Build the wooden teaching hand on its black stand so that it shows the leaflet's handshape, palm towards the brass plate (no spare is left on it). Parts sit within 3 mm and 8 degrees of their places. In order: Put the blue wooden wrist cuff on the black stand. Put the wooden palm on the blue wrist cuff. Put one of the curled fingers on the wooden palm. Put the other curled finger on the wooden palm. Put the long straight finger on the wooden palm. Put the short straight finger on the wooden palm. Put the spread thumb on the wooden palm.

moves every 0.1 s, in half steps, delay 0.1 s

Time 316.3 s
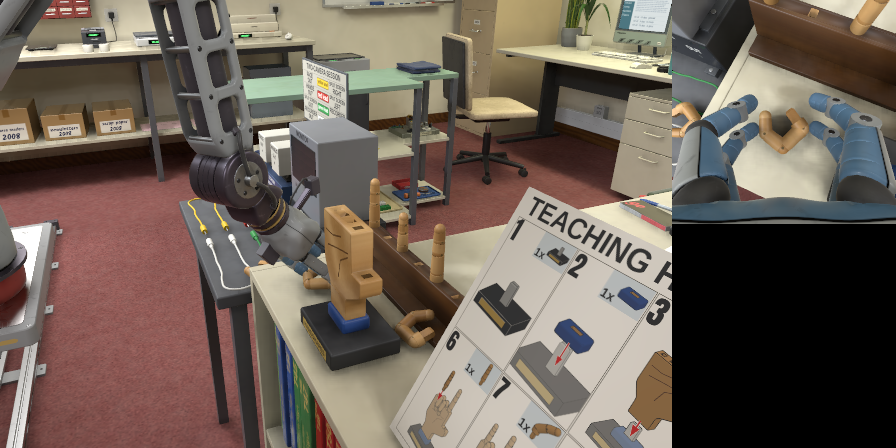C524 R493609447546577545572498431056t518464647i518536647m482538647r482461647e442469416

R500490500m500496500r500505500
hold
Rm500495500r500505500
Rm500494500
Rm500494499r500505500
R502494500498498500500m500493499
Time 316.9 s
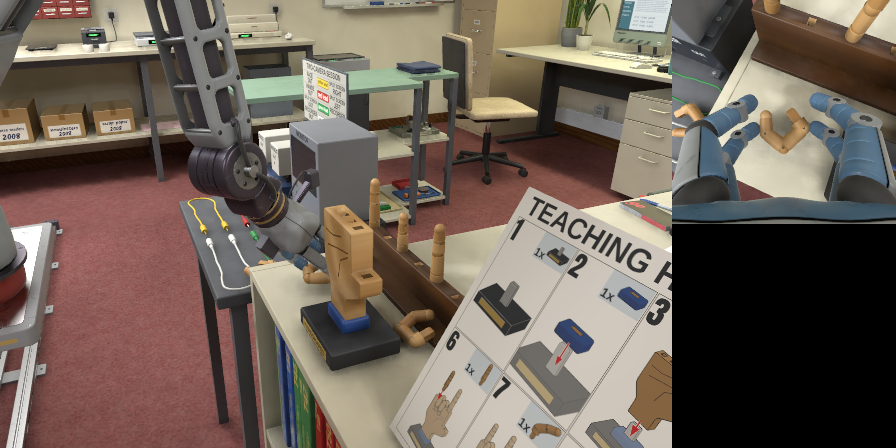C524 R493607447546577545572498431056t518464647i518536647m482538647r482462647e440468416

R502482500494496500500r500506499
R500464498486490499500r500507499
R500444498478484495500m500493499
R500428496470480491500r500507499
R502414494459478488500r500508499
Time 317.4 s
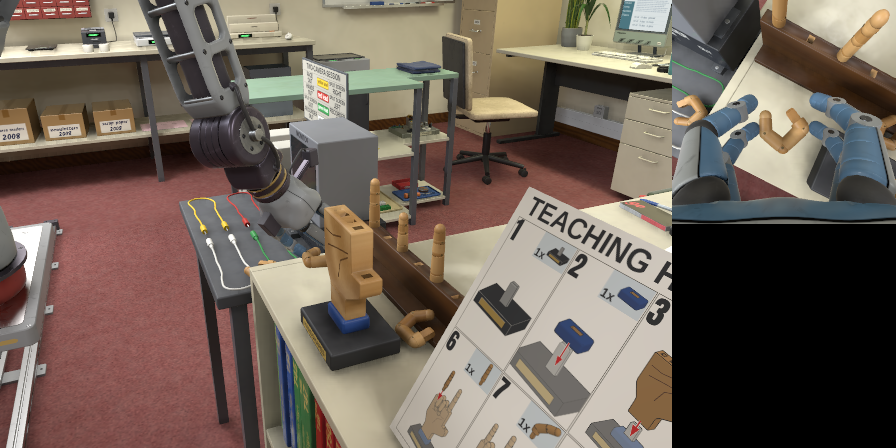C524 R493598446544581539578487439056t518464647i518536647m482538647r482462647e431461417

R502408490453480484500
R501406486451482482500m500492499
R501410478451484482500r500508498
R503414470451488484500r500509498
R506420462451492486500
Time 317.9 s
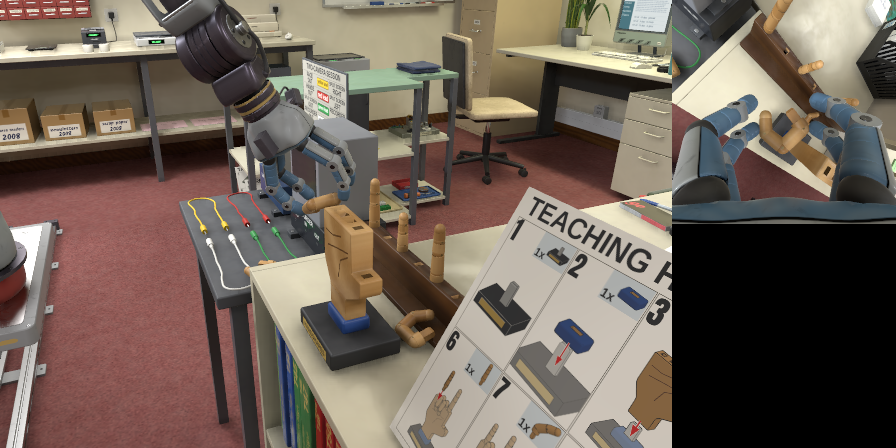C524 R493573441553584511582453466056t518464647i518536647m482538647r482462647e405448419

R508426452451496488500m500491499
R510442442450500490500r500509499
R511460433446504490500
R513486429442506492500m500490498r500510499
R511512432440504496500
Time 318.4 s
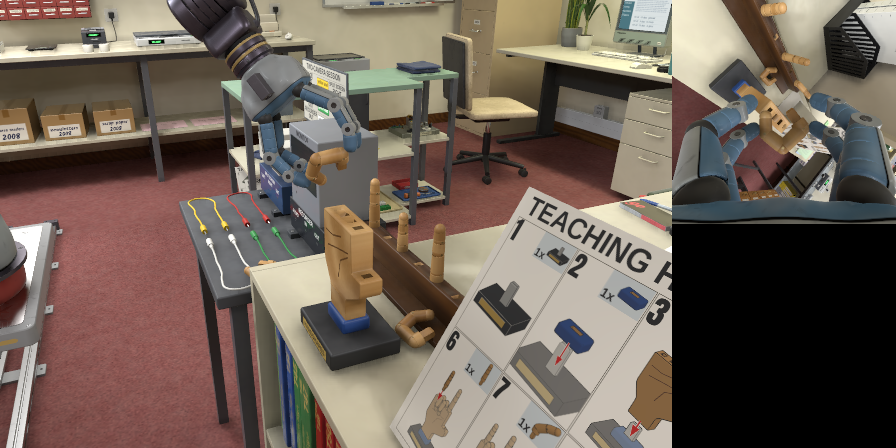C524 R496557424561574473576436495056t518464647i518536647m482538647r482463646e393445418

R510536442442502500500
R508550456448498502500
R505552472458496504500m500490499r500511499
R501540484470496503500
R500524494482496501500
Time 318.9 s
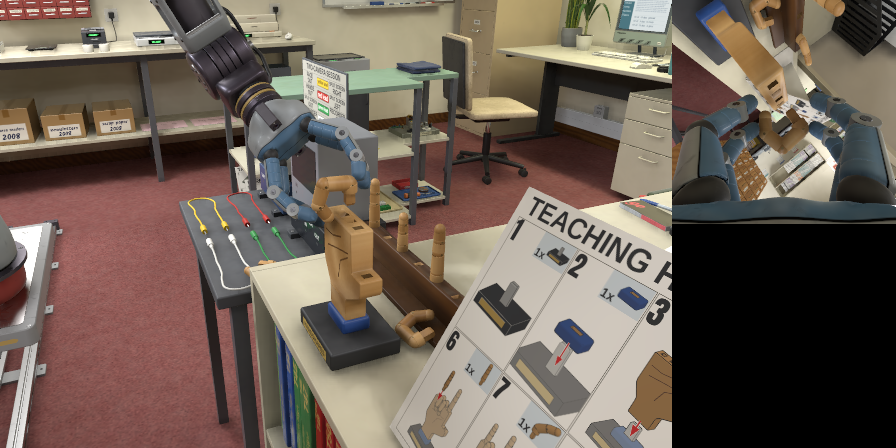C524 R498566411561555443577441525056t518464647i518536647m482537646r482462647e411452427

R500512498492498500500m500489499r500512499
Rr500512498
hold
hold
R500502500m500488498r500512498
R500504502498500500500
